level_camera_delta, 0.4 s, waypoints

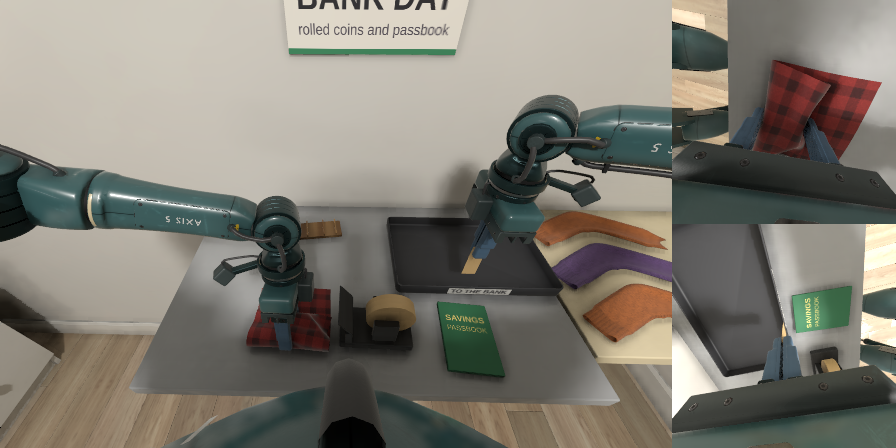R 239 353 312, 1 100 0, -4 0 -100, 1. L -81 468 234, -1 98 -22, 5 22 97, 56. Base. Camera 1270, 0 69 73, 100 0 0

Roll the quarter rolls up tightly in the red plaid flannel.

R500500500500500500499 L501496515489500500500 B500500500
